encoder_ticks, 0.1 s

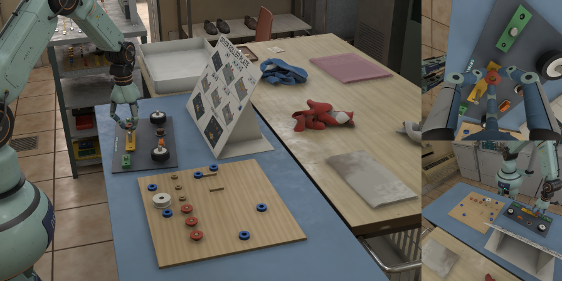R joints -48 44 93 -4 41 59, 363 413 910, 0 0 -100, 99 -13 0, 25, tips 0 -18 147, 18 11 146, -19 11 146. Torso joints 321. Base. Camera 260 -1212 1685, 20 86 -47, 97 -25 -4
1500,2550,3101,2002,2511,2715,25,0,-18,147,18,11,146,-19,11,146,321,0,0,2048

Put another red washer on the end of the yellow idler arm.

1498,2552,3102,2001,2508,2717,10,0,-10,143,9,6,142,-8,5,141,321,0,0,2048
